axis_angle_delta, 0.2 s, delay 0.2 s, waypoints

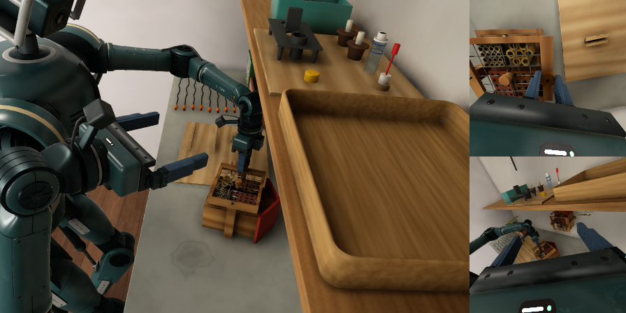R 341 -332 505, 78 62 -13, 61 -79 -7, 110. L 540 65 147, 1 0 -100, 52 85 0, 26. Base. Camera 352 -792 822, 14 79 -60, 99 -10 11

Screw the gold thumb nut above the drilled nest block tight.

left position: 0.0 0.0 0.1; rotation: -0.23 -0.27 0.93 0.2; gripper: 3.4
base: 0.0 0.0 0.0
